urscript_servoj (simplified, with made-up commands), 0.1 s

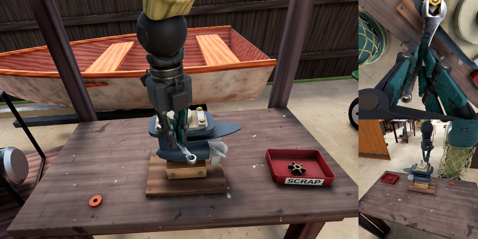R joints 142 21 13 125 -56 -30 10, 595 -226 256, 0 -1 -100, 63 -77 1, 13. Torso joints 703. Base. Camera 236 -330 553, 80 20 -56, 20 -98 -7
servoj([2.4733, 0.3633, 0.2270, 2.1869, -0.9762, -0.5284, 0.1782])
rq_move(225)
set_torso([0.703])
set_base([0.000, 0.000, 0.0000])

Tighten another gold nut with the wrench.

servoj([2.4690, 0.3578, 0.2364, 2.1796, -0.9690, -0.5317, 0.1798])
rq_move(255)
set_base([0.000, 0.000, 0.0003])
